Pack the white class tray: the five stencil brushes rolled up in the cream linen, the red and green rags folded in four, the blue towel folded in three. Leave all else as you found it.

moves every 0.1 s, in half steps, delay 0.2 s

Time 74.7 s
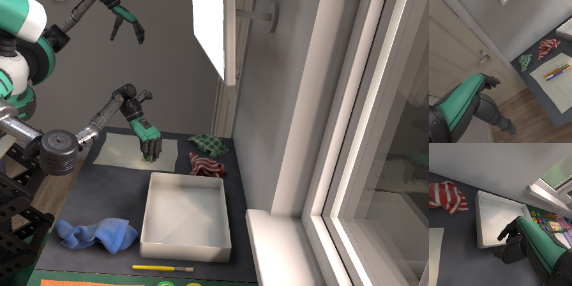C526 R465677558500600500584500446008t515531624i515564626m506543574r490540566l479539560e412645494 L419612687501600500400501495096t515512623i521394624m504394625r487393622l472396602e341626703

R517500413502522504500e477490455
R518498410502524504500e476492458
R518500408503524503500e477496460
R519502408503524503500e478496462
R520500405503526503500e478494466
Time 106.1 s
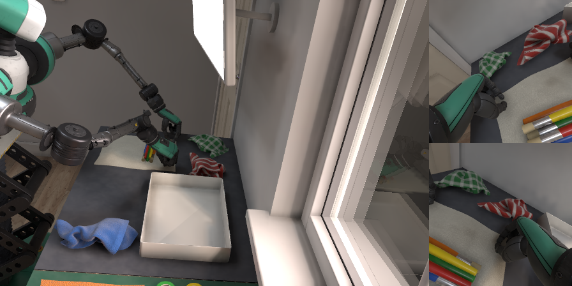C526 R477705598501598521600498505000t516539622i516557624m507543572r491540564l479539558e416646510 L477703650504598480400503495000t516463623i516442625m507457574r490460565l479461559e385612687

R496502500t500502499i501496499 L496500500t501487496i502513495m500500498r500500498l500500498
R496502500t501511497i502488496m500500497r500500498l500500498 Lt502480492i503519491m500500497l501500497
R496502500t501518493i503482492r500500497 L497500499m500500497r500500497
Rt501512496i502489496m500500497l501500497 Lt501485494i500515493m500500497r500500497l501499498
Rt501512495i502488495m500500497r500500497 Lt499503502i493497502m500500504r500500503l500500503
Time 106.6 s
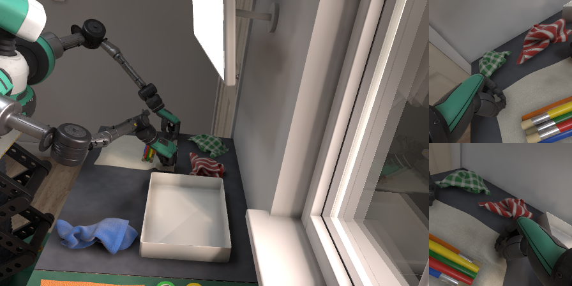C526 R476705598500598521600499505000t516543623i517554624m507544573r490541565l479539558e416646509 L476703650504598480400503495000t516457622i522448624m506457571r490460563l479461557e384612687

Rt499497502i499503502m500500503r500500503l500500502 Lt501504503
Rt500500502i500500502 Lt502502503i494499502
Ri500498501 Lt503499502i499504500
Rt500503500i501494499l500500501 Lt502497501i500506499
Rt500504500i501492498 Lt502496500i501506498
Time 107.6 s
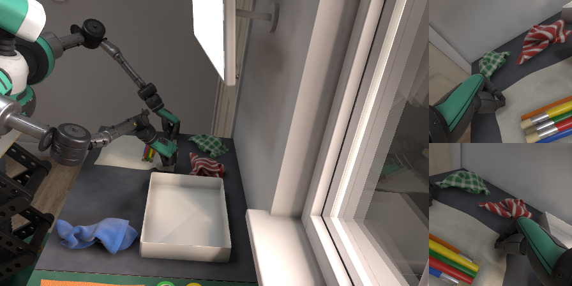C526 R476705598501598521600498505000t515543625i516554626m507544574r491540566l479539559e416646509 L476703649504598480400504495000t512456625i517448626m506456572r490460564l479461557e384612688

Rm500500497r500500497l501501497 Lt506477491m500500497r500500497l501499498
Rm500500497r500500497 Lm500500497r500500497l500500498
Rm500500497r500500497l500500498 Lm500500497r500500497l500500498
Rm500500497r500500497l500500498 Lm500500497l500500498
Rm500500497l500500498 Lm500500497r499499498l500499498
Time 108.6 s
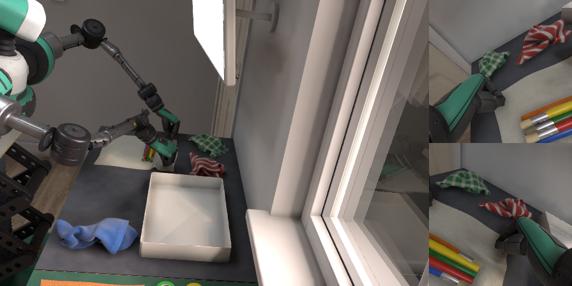C526 R476705599500598521600498505000t515544625i516552626m507544564r490541557l479541552e416646509 L476703649504598480400504495000t511455625i517449626m506456564r490459557l478458551e384612688

Rr499501499
Rr499501499
hold
Rr500501499
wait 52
R499496498 L501496502
R499488498 L501488502
R500488500 L500488500
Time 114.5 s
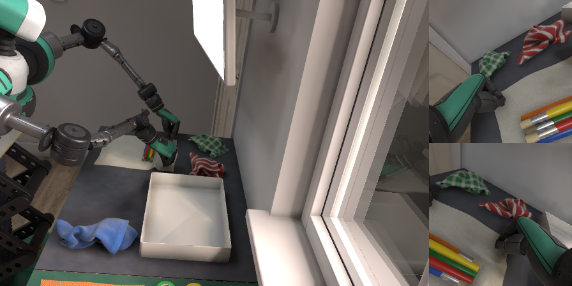C526 R476705599500598521600498505000t515544625i516552626m507545563r490543556l478542551e416646509 L476703649504598480400504495000t511455625i517449626m506455563r490457556l478458551e384612688

L497494499
R500498500
Rt501501499i500499500r500500501 Lt504501500i501500500m500501501r500500501l500500501
R500500500t501498499m500499504r500499504l501499503 Lt504503499m500502505r500501504l501501504
Ri501499500m500499507r500498506l501498505 Li501500500m500501507r500502506l501502505
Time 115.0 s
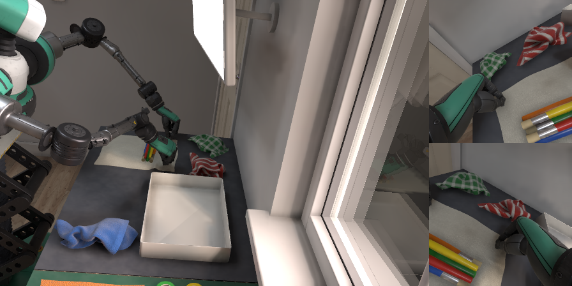C526 R476703598500598521600499505000t514544625i516552626m507545563r490543556l478542551e416646509 L476701649504598480400503495000t510455625i517449626m506455563r490457556l478458551e383611688

Rt500502498i501497499m500499507r500498506l501498506 Lt503497498i501505498
Rt500505498i501495499l500499503 Lt502495498i500505498m500500502r500500502
Rt501506498i501495498m500500501r500500501 Lm500500499
R503492501498494501500t501504499i501496499 L502494499502506499500t502497499i500503499m500501500
R503484503497488499500t501501499i500501500m500500502r500500502l500500501 L504488500503512501500t502501500i500499500m500500502r500500502l500500502
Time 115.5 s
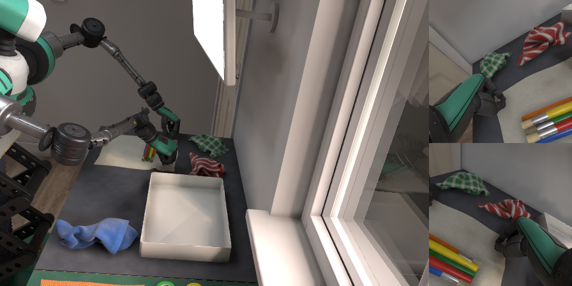C526 R476703598500598521600499505000t514541624i517553626m507544571r490540563l479539557e416646509 L476701649504598480400503495000t513459624i518448625m506456570r490459562l479460556e383611688

R505480502497484497500t500495499i499510501m500500503l500500502 L506484499504516500500t501506500i499493500m500500504
R505484502495482498500t500499499i499504500m500500503r500500502 L506484499504520498500t501504500i499495500m500500504r500500502
R505488502495480498500t500495500i499509501r500500502l501500502 L504488500504522498500t501506500i499493500r500500502l500500501
R503494503493478499500t500499501i499504500 L503496501506522499500
R504498500493476499500t500495501i499509500 L504500498506524499500t500504500i499496500r500501501l500501501
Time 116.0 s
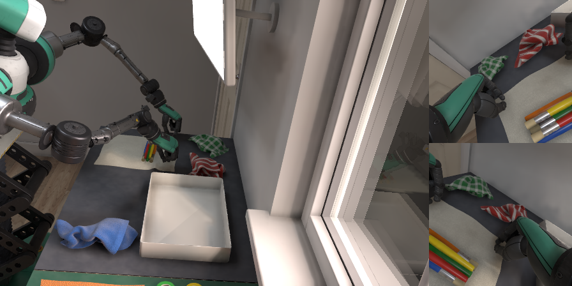C526 R477700599499598518599498516000t515538624i517553626m507544573r490541565l478539558e416644508 L477698649502598482400504507000t514463624i517444625m506457573r490459564l479460558e384609687

R503498501495474498500t500501500i499503499 L504498498506526499500t500503500i499497500
R503498501495472498500t500496500i499507499 L502498499506528499500e501514502
R503496503492472497500t501500500i500501500 L502498499507530497500t500503500i499497500
R502498504492470497500t500495500i499505500 L504498498507530497500e507510497
R501498502494468496500t500499500i499501500 L503498501507532497500t501503501i500497501
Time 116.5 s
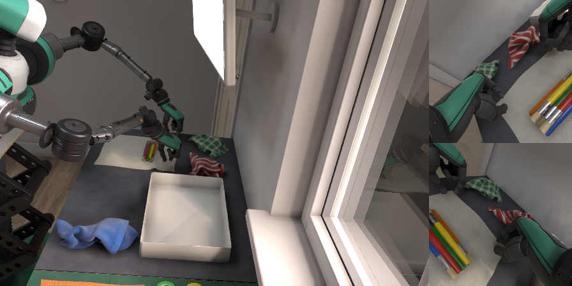C526 R478699599497599512592498539002t515534624i516559626m507544574r490541566l479539560e417642508 L477698649499599487405503530005t514468624i516438625m506457575r490460566l478461559e383614688

R503498501493468494500t500495500i499505500 L504498498507532497500i500497501e508508494
R503498501493468494500t500499500i500501500 L502500499507532497500t501502500i500497500
R501498502493468494500t500496500i500505500 L503498497508534494500t500502500i500497500e514508492
R501500502493468494500t501500500i500501500 L499500498508534494500t500501500i500499500e516504491
R501498502495466494500t501496500i500505500 L502498499506534495500t500503500i500497500
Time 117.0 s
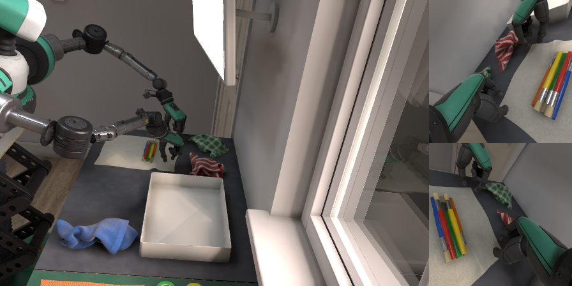C526 R479698599498600504576499564009t515530624i515563626m507544574r490541566l479539560e417640509 L479697649499600494418503557011t515472624i515434626m506457575r490460566l478461559e385617687

R501498502495466494500t500499500i500501500 L502498499506534495500t500501500i500499500
R500500500495468494500t500495500i500504500 L499500498506534495500t500503500i499496500e513508490
R500500500495468494500t500499500i500501500 L502498499506532495500t500501500i499499500
R500498500495468494500t500495500i500504500 L502498499506532493500t500504500i500496500
R500500500495468494500t500499500i500501500 L500500500504530494500t500501500i500499500
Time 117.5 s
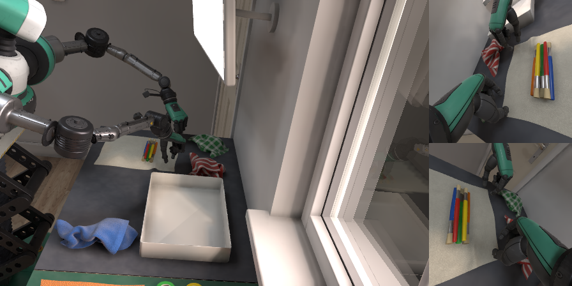C526 R479698600503600499553499585014t515526624i515567626m507544574r490541566l479539560e417641510 L479697649504600501440502580015t515474624i515431626m506457575r490460566l478461559e388620685

R500500500497470493500t500496500i500505500 L500498500504530494500t500504500i500496500
R500500500497472493500t500499500i500501500 L502498499504530494500t500501500i500499500
R500500500497472493500t500495500i500504500 L500500500504528494500t500504500i500496500
R500500500499474494500t500499500i499500500 L500500500504526494500t500501500i500499500
R500500500499476494500t500496500i500504500 L500498500502522495500t500504500i499496500
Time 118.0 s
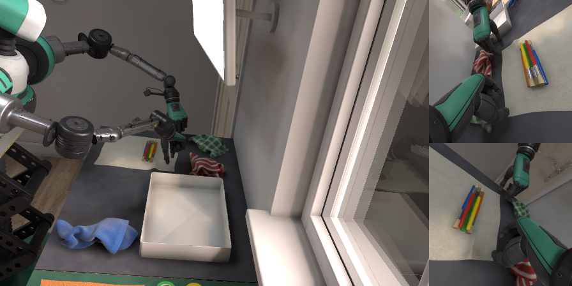C526 R479698600510599497526500597021t515522624i515572626m507544574r490541566l479539560e417642513 L480697649511599503466501594021t515478624i515427626m506457575r490460566l478461559e392620682

R500500500498478495500t500499500i500501500 L499498498502522495500t501501500i500500499
R500498500498480496500t500495500i500505500 L500498500502520495500t500505500i500496499
R500498500500482496500 L500498500501518497500i500497500
Rt500497500 L500500500499510498500t500503500i500498500
R499500498499496498500 L500500500
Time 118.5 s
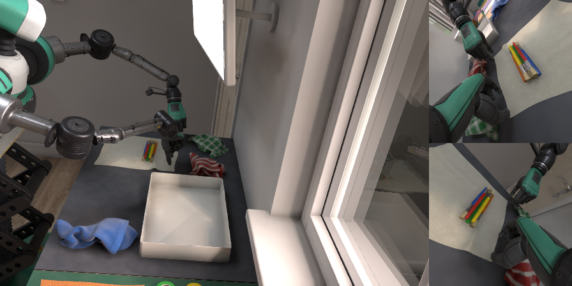C526 R480698600516599499504500600026t515518624i515576626m507544574r490541566l479539560e417644515 L480697649517599502487500599026t515482624i515424625m506457575r490460566l478461559e395619679

L500498500500500500500
R498500501500500500500
L500500500
R501506502 L499506498
R503514503e502498508 L499516494
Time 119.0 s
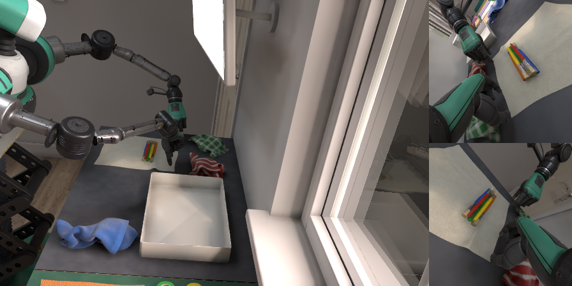C526 R480698600518598500498500600031t515515624i515578626m507544574r490541566l479539560e417644516 L480697649517598501491500600030t515484624i515422625m506457575r490460566l478461559e396619678

R504520505 L501520493
R504520505 L499518494502500499500
R503518503 L498512496
R501512502
R498508501
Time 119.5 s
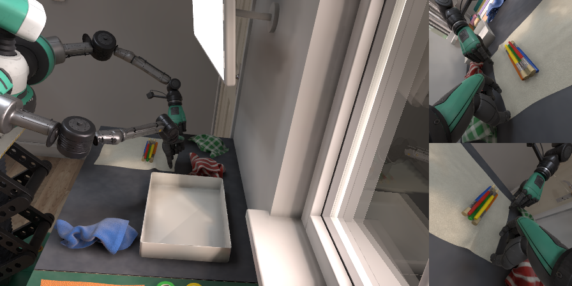C526 R481702601517598500499500600031t515515624i515578626m507544574r490541566l479539560e417645518 L480701648517598502492500600030t515484624i515422625m506457575r490460566l478461559e397619676

hold
hold
L499492498
R499498498 L499488498
L500490500
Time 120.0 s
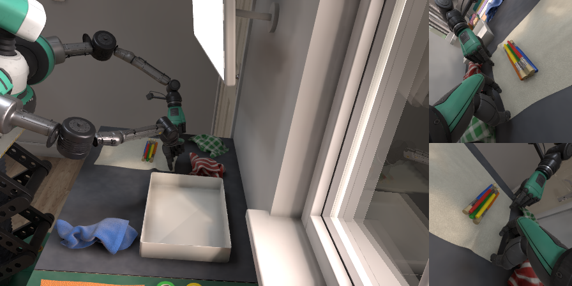C526 R481704601518598500499500600031t515515624i515578626m507544574r490541566l479539560e417646519 L480701647518598502492500600030t515484624i515422625m506457575r490460566l478461559e398619676

R500498500
hold
hold
L500492500
L500486500
hold
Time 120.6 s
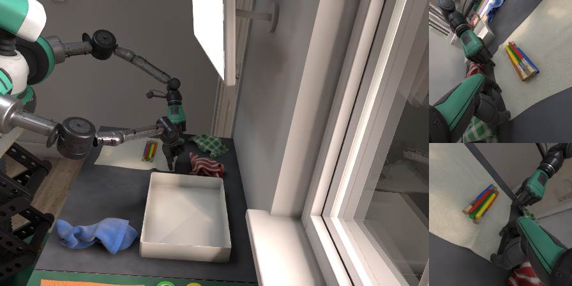C526 R481704601518598500499500600031t515515624i515578626m507544574r490541566l479539560e417646519 L480700647518598502492500600030t515484624i515422625m506457575r490460566l478461559e397618676

R500498500
hold
hold
L497492499
R498498501 L497486499e495502509
hold
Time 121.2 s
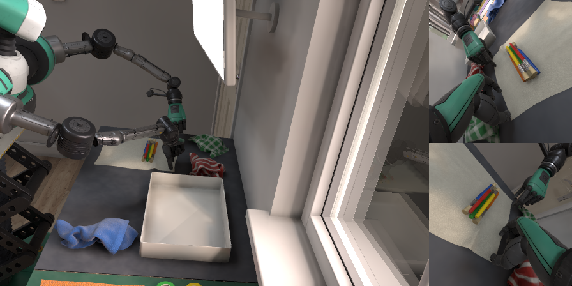C526 R481704601518598500499500600031t515515624i515578626m507544574r490541566l479539560e417646519 L480698647518598502492500600030t515484624i515422625m506457575r490460566l478461559e397618676

R499498498
hold
hold
L500498500
hold
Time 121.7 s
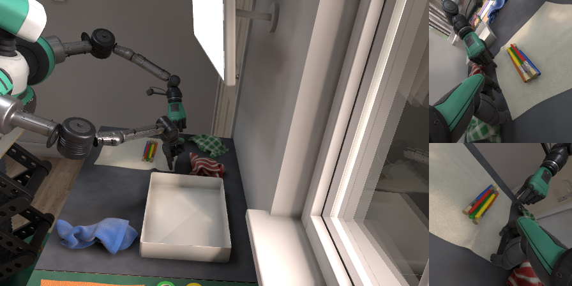C526 R481703601518598500499500600031t515515624i515578626m507544574r490541566l479539560e417646518 L480696647518598502492500600030t515484624i515422625m506457575r490460566l478461559e396618677

L500496500
R500498500 L499490498
L499488498
hold
hold
hold
